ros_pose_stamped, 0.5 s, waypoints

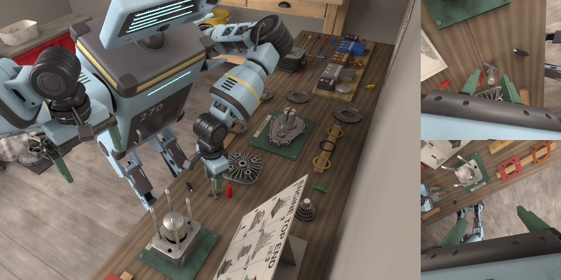R 319 -343 345, 0 0 -100, 0 -100 0, 110. L 384 -54 73, -1 1 -100, -95 30 1, 46. Base. Camera 830 -496 800, -53 52 -67, 73 68 -5
right_pose: {position: {x: 0.3186, y: -0.3432, z: 0.3446}, orientation: {x: -1.000, y: 0.000, z: 0.000, w: 0.000}}
right_gripper: {position: 0.1100}
left_pose: {position: {x: 0.3839, y: -0.0544, z: 0.0734}, orientation: {x: 0.593, y: -0.805, z: -0.006, w: 0.001}}
left_gripper: {position: 0.0460}
base: {forward: 0.0000, left: 0.0000, turn_left: 0.000}

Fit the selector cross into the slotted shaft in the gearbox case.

right_pose: {position: {x: 0.3184, y: -0.3441, z: 0.3448}, orientation: {x: -1.000, y: 0.000, z: -0.001, w: 0.000}}
left_pose: {position: {x: 0.3844, y: -0.0546, z: 0.0732}, orientation: {x: 0.593, y: -0.805, z: -0.006, w: 0.001}}
left_gripper: {position: 0.0085}
base: {forward: -0.0001, left: 0.0001, turn_left: 0.000}
